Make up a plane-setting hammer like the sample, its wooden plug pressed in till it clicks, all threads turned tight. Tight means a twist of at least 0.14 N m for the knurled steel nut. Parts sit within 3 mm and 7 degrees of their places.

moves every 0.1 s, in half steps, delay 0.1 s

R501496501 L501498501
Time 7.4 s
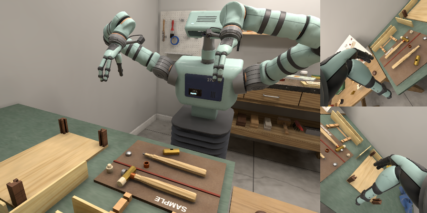C520 R460536419500600500460500408081t513490603i518589604m503590605e440504508 L548528395500600500540500592080t513510603i518411604m503410605e629501400

R503490503 L503492503e501492504
R504476504499500501500e496494496 L504478504e507470516
R504460507e496482496 L504460507499500501500e510450523
R504450507e499468496 L504448507e509442524
R504444504e502464493 L505442506e506440524
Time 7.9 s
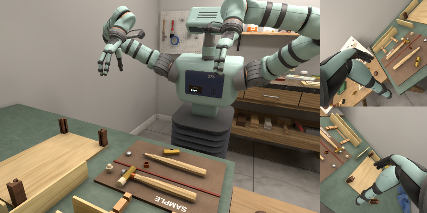C520 R460530419499600499460499408081t513490603i518589604m503590605e439502508 L548522396500600500540500592080t513510603i518411604m503410605e630494404

R501448501e503464494 L504448502e505446520
R501458499e503464497 L501458499e502454514
R501462499e504464499 L499464499e500458511
R501464499e503466497 L500464500e501460510
R501462501e503466497 L503462500e502458511
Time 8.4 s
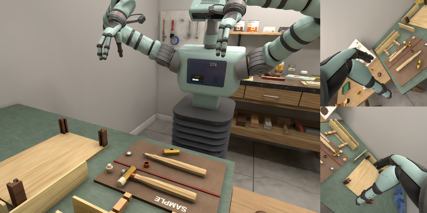C520 R460517419500600500460499408081t513490603i518589604m503590605e440492508 L548510396500600500540500592080t513510603i518411604m503410605e631479409

R501460501e503466497 L503460500e502456511
R503462500e502468496 L501462501e500458511
R501468499e500472494 L501468499e500462508
R500482497e499478496 L500482497e498470504
Re497492494 Le499484501
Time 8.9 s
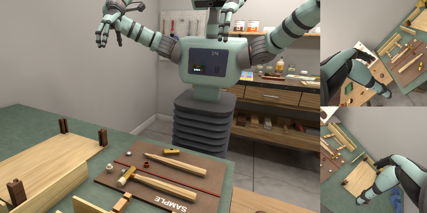C520 R460508419500600499460499408081t513490603i518589604m503590605e441482508 L548500395500600500540500592080t513510603i518411604m503410605e632467413

L501498499500500500500
R501498501 L503498500
R501494501500500500500
hold
B502498500
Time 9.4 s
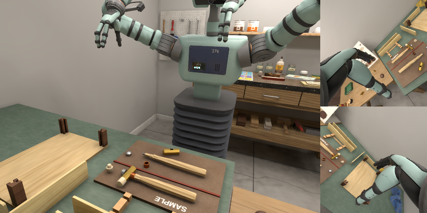C520 R460508418500600500460500408081t513490603i518589604m503590605e441482507 L548501395500600500540500592080t513510603i518411604m503410605e632465413

B512493498
B524485495
B531480494
B530480494
B522486496
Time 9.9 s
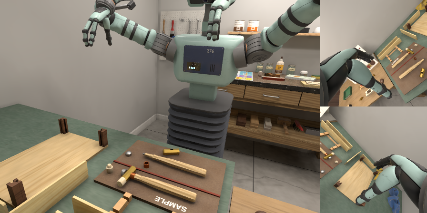C520 R449508413499600500459500409081t513490603i518589604m503590605e432482502 L536501388500600500541500591080t513510603i518411604m503410605e622465406

hold
hold
hold
hold
hold
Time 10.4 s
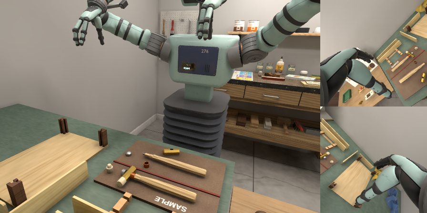C520 R446507413499600499459499409081t513490603i518589604m503590605e426481501 L534500388499600499541501591080t513510603i518411604m503410605e617464403

hold
hold
hold
hold
hold
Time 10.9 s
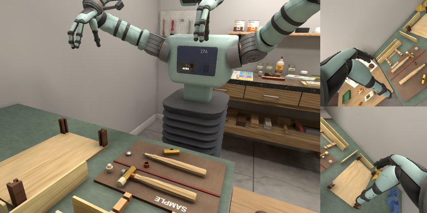C520 R443509410500600500459500409081t513490603i518589604m503590605e426482500 L530501385500600500541500591080t513510603i518411604m503410605e616465402

R506496503
hold
Li501500500m501500500
Li502500500
Lm502500500
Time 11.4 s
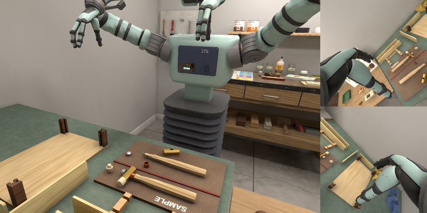C520 R444509411500600500459500409081t513490603i518589604m503590605e426482500 L531501386500600500541500591080t513510603i518411604m504410605e616465403

L504496504
hold
hold
hold
hold
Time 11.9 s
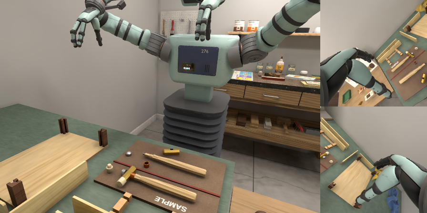C520 R444508411500600500459500409081t513490603i518589604m503590605e426482500 L531501386500600500541500591080t513510603i520411604m506410605e616465402

hold
Ri501500500m501500500
Ri502500500
Rm502500500
hold
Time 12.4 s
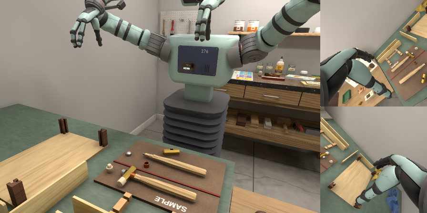C520 R444508411500600500459500409081t513490603i519589604m504590605e426482500 L531501386500600500541500591080t513510603i520411604m506410605e616465402

hold
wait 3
R506498500500500497500
R516502496499500490500
R526506492496500481500
R534508487494500473500e499504496
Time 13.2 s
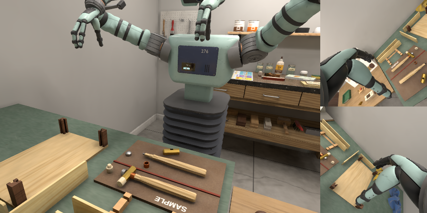C520 R445509411503600500459501409081t513490603i520589604m506590605e426482500 L531501386500600500541500591080t513510603i520411604m506410605e616465402

R546510485493502463500e500502494
R557508482492504453500e497508497
R566504480492508442500e496512493
R572496477493512430500e496512493
R573484473493518419500e495516494
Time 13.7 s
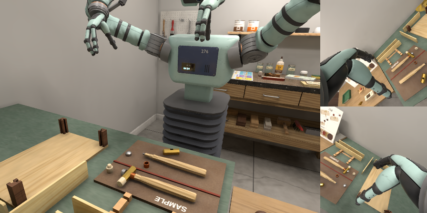C520 R460511405541591493458512410081t513490603i520589604m506590605e426484498 L531501386500600500541500591080t513510603i520411604m506410605e616465402

R570470470496524408500e495518494
R558458465500530397500e493522493
R540446460503536388500e493522493
R514440454510544381500e495520491
R488442449517550375500e495522491
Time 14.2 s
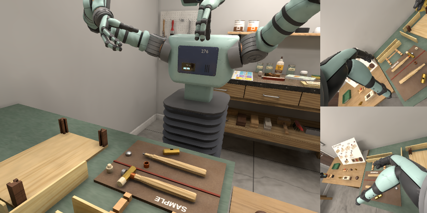C520 R478501396593527474464549420081t513490603i520589604m506590605e425488497 L531500386500600500541500591080t513510603i520411604m506410605e616465403

R471452445525550371500e495524486
R471474445533544371500e497526476
R484500447544536371500e501524463
R499528449554530373500
R509554454561530378500
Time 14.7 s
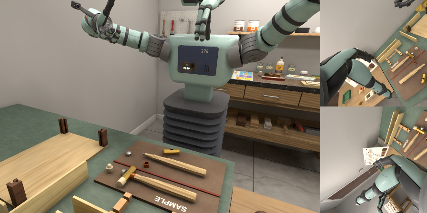C520 R471489379549446432521583449081t513490603i520589604m506590605e424493491 L531501386500600500541500591080t513510603i520411604m506410605e616465402

R508578462565532382500
R499592476569534386500e506528465
R485600492572542389500e502532476
R470606509575548392500e501528486
R468604524573552399500e497522497
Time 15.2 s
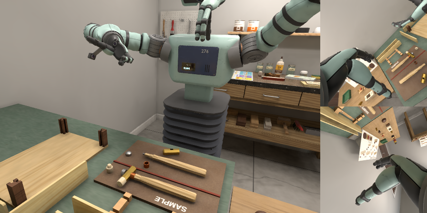C520 R468513369474491404587540472081t513490603i520589604m506590605e425501482 L532501386500600500541500591080t513510603i520411604m506410605e616465403

R480598537570554408500e500516494
R495592548567550416500e499516499
R508580555564546424500e497516503
R515566557560542433500e500514497
R522552556554536444500e500514497
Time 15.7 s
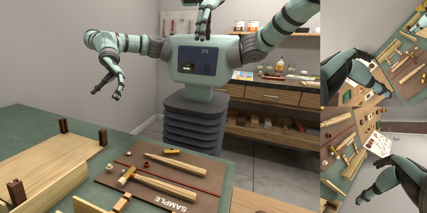C520 R463543381465576446579493439081t513490603i520589604m506590605e425507482 L531501386500600500541500591080t513510603i520411604m506410605e616465403

R524538552547532454500e500514497
R522528545541526462500e500514497
R521518538535520470500e500510497
R517510530526514478500e502506496
R511504520517508486500e502506496
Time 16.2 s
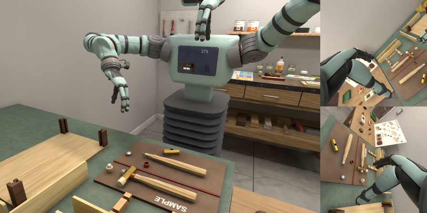C520 R469555395494599492554497416081t513490603i520589604m506590605e424510482 L531501386500600500541500591080t513510603i520411604m506410605e616465403

R507502510507504493500
R504500504503502497500
hold
hold
hold
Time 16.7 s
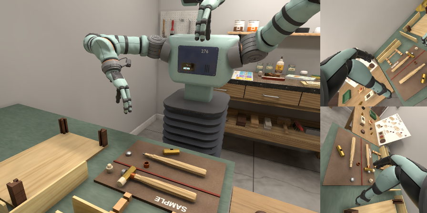C520 R471556398500600500550500414081t513490603i520589604m506590605e424511482 L531501386500600500541500591080t513510603i520411604m506410605e616465403

R501496501
R501494501
R503492503
hold
R501496501
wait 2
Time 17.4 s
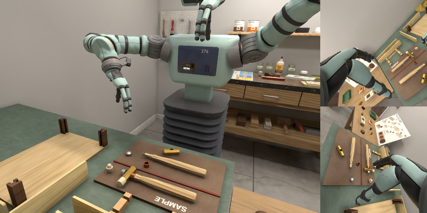C520 R471556398500600500551500414081t513490603i520589604m506590605e424510482 L531501386500600500541500591080t513510603i520411604m506410605e616465403

Rt500504501i500493501m500496500 L499508501t500496501i500507501m500504500
Rt500509501i500487501m500490500 L493524501t500491501i500513501m500510500
Rt500511501i500486501m500488500 L483546499t500489501i500514501m500512500
R501498501t500513500i500489500m500488500 L476564498t500487500i500511500m500512500
Rt500511500i500489500m500488500 L470578498t500489500i500511500m500512500
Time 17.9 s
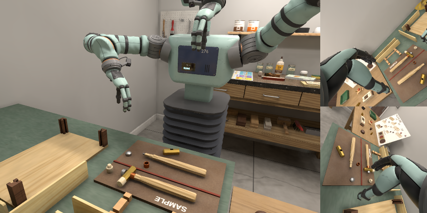C520 R471556398500600500551500414066t513499605i520575606m505579605e424510482 L528509385500600500541500591065t513501605i520425606m505421605e614467401

Rt500511500i500489500m500488500 L468586497t500489500i500511500m500512500
Rt500513500i500490500m500488500 L468588497t500487500i500511500m500512500
Ri500495500m500495500 L468588497500502500500t500489500i500505500m500507500
R503498503499500501500t500503500i500496500m500495500 L466588499t500497500i500504500m500505500
Rt500503500m500496500 L468586497t500497500m500504500
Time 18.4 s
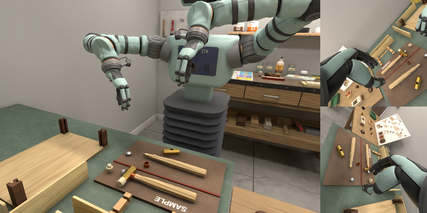C520 R471556398500600500551500414035t513516605i520562606m505564605e424510482 L519533384501600500542499591033t513484605i520438606m505437605e603476394

Ri500497499m500498499 L468588497i500503499m500502499
Rt500510498i500494499m500495499 L468588497t501490498i500506499m500505499
Rt500502500i500499500m500499500 L468588497500502503500t500498500i500501500m500501500
Rt500499500i500502500 L468588497i500498500
L469588496
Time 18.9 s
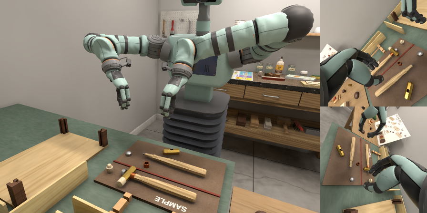C520 R471556398500600500551500414025t513521604i520558605m505560605e424510483 L509559383501600501543499590024t513479604i520443605m505441605e591491389

L472586496
L479582498
L485574498t500501500
L493554498
L500532500
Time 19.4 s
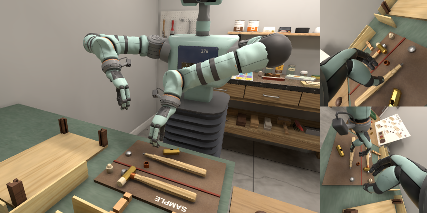C520 R471556398500600500551500414030t513518604i520560605m505560605e424510483 L502582382500600501543499590028t513481605i520440605m505440605e581508388

L501512501
hold
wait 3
L503496500
L504494502
R504498502 L504494502
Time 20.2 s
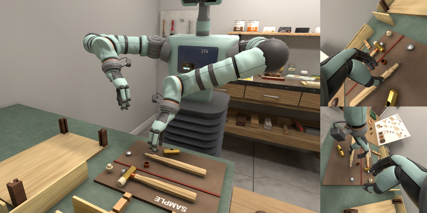C520 R471556398500600500551500414030t513518604i520560605m505560605e424510483 L502584382500600500543500590029t513482605i520440605m505440605e580511388

hold
hold
hold
L503512500
L501528499
L500536500
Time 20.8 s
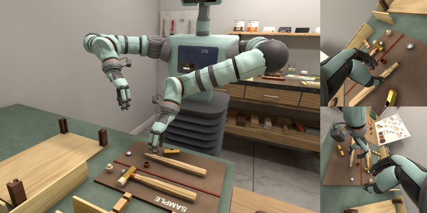C520 R471556398500600500551500414030t513518604i520560605m505560605e424510482 L502587382500600500543500590029t513482605i520440605m505440605e580512388

L501536501
L503528500
L504516502
L501506501
L501500501
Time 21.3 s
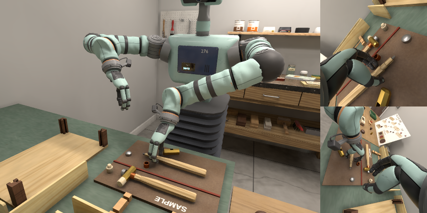C520 R471556398500600500551500414030t513518604i520560605m505560605e424510482 L502595381500600500543500590029t513482605i520440605m505440605e579518388

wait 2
Lt500496500i500501500m500502500
Lt500494500i500504500m500505500
hold
Lt500495500i500504500m500505500
Lt500496500i500504500m500505500
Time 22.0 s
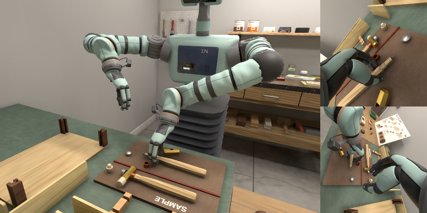C520 R471556398500600500551500414030t513518604i520560605m505560605e424510482 L502595381500600500543500590021t513477605i520443605m505444605e579519388

Lt500495500i500504500m500505500
Lt500495500i500504500m500505500
Lt500500499i500504501m500500499
Lt500500499i500504500m500499499
Lt500493498i500501499m500504498
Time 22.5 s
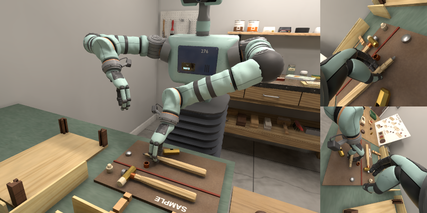C520 R471556398500600500551500414030t513518604i520560605m505560605e424510482 L502595381500600500543500590013t513474605i520448605m506448606e579519388

Lt501483495i499504497m499509497
Lt503475491i499508497m499512496
Lt503475490i498511496m499513495
hold
Lm499513494
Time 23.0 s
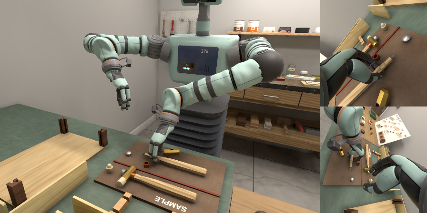C520 R471556398500600500551500414030t513518604i520560605m505560605e424510482 L502595381500600500543500590010t513471604i520448605m505449605e579519388

hold
hold
Lt503476490
hold
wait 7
R503494494500496500500 L503492500
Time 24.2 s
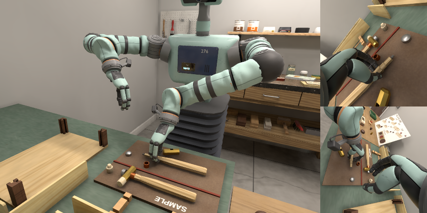C520 R471556398500600500551500414030t513518604i520560605m505560605e424510482 L502595381500600500543500590010t513471604i519448605m505449605e579519388

R506492486500488500500 L503486500
R508488473500480500500 L504468502
R510484464500472500500 L504448502
R511482457500466500500 L511436500503500509500e523458492
R514484454499464501500 L520428498507500516500
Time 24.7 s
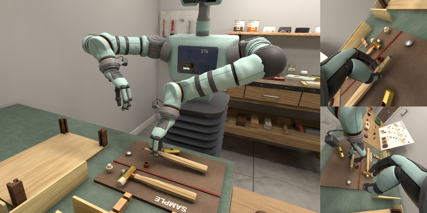C520 R472554393500600500563500422030t513518604i520560605m505560605e427512476 L502588381500600500543500590010t514471604i519448605m505449605e580515388

R523500457499466501500 L530432497509500522500
R534520460499466501500 L536440494512500527500
R545544466500466500500 L538446494513500532500
R553564469500466500500 L540448493513498532500
R558576471497466500500 L540448493513498532500
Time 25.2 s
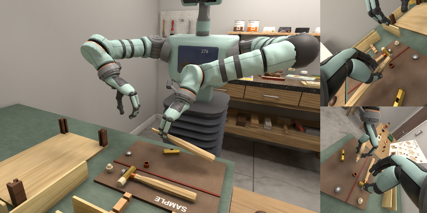C520 R479558381500600501585500448030t513518604i520560605m505560605e437519460 L509571380477597509542502591010t514471604i519448605m505449605e599507385

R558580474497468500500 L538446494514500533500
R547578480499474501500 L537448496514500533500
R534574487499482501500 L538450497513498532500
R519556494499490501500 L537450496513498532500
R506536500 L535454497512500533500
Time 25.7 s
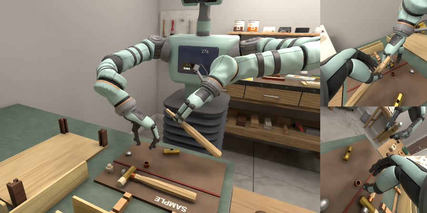C520 R493580374501600501596499473030t513518604i520560605m505560605e453532448 L519557379448583519540504592010t514471605i519448605m505450605e624507388

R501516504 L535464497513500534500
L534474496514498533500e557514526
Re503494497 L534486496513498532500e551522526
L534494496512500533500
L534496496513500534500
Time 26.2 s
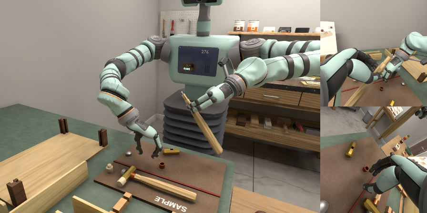C520 R494586374500600500597500474030t513518604i520560605m505560605e455535448 L528548377425561527537505593010t514471605i519448605m505450605e642510396

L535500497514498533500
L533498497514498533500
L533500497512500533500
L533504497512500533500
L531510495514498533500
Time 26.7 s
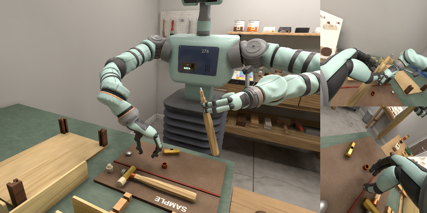C520 R494586374500600500597500474030t513518604i520560605m505560605e456534448 L537547376411531532535506593010t514471605i519448605m505450605e654525406

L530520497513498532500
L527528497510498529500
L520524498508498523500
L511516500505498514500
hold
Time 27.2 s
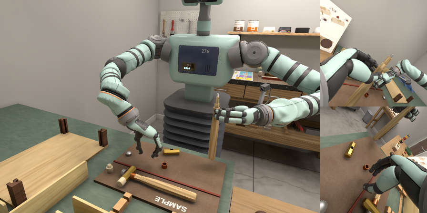C520 R494585374500600500597500474030t513518604i520560605m505560605e456534448 L545551375406503533533505594010t514471605i519448605m505450605e658545417

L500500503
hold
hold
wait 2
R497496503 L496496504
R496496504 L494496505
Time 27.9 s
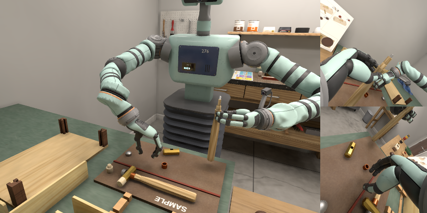C520 R494585374500600500597500474030t513518604i520560605m505560605e456534448 L546553375405500532532505594010t514471605i519448605m505450605e657548419

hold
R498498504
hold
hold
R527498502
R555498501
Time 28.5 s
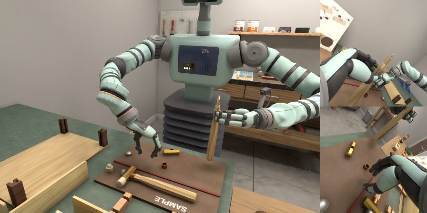C520 R493586374500600500597500474030t513518604i520560605m505560605e455534448 L545553375405500532532505595010t514471605i519448605m505450605e657548419

R564498501
R559498502
R537498501
R511498503
hold
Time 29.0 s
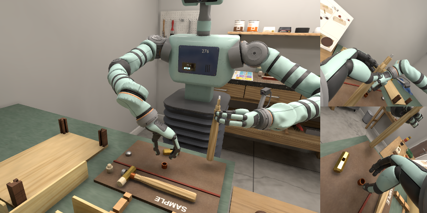C520 R508586373500600500597500474030t513518604i520560605m505560605e461535445 L545553375405500532532505595010t514471605i519448605m505450605e657548419

hold
R499510501
R499526501
R500534503
R500532503497500500500
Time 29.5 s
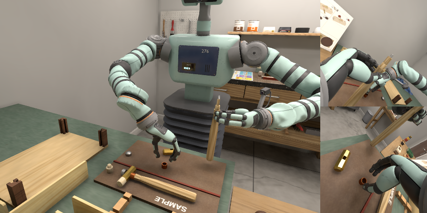C520 R508589373500600500597500474030t513518604i520560605m505560605e462537445 L545553375405500532532505594010t514471605i519448605m505450605e657548419

R498526504
R498516504
R500506503
hold
hold
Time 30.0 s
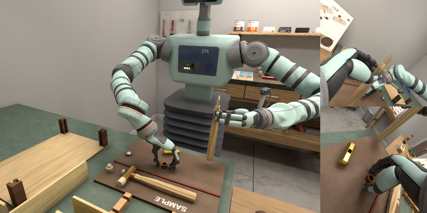C520 R508596373500600499597500474030t513518604i520560605m505560605e463540446 L545553375405500532532505594010t514471605i519448605m505450605e657548419

Rt500503500i500498500m500497500
Rt500505500i500496500m500495500
hold
Rt500505500i500496500m500495500
Rt500504500i500496500m500495500
Rt500504500i500496500m500495500
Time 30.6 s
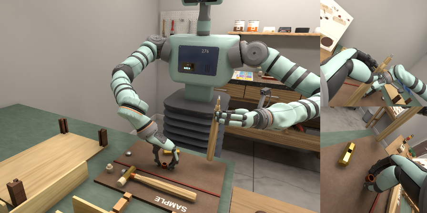C520 R508596373500600499597500474021t513522604i520556605m505555605e463540446 L545553375405500532532505594010t514471605i519448605m505450605e657548419

Rt500504500i500496500m500495500
Rt500505500i500496500m500495500
Rt499500500i500496500m500500499
Ri500496500m500501499
Rt500505499i500500499m500497499
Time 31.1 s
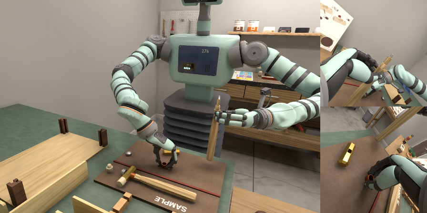C520 R508596373500600499597500474013t513525605i520551605m505550606e463540446 L545553375405500532532505594010t514471605i519448605m505450605e657548419

Rt501509498i500499499m500495499
Rt501507499i500500499m500496500
hold
Rt500506499i499498500m500496499
Rt500507498
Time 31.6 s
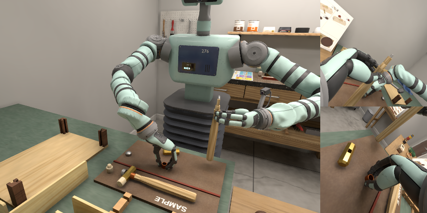C520 R508596373500600499597500474012t513526605i520551605m506550606e463540446 L545553375405500532532505594010t514471605i519448605m505450605e657548419

Rt500508498m499496498
Ri500497499
hold
Rm500497499
Rt499507498
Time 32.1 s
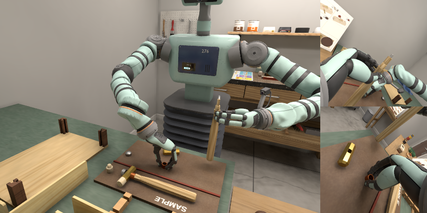C520 R508596373500600499597500474011t513526605i520551605m505549605e463540446 L545553375405500532532505595010t514471605i519448605m505450605e657548419

Rt498507498
hold
hold
hold
hold
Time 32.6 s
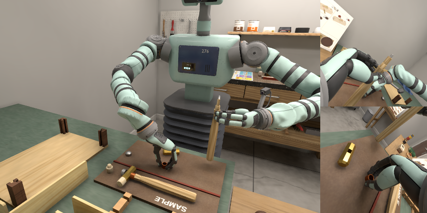C520 R508596373500600499597500474011t512526605i520551605m505550606e463540446 L545553375405500532532505595010t514471605i519448605m505450605e657548419

hold
R500484503
R500466503
R506442503 L498496504499500501500
R511420503e486454491
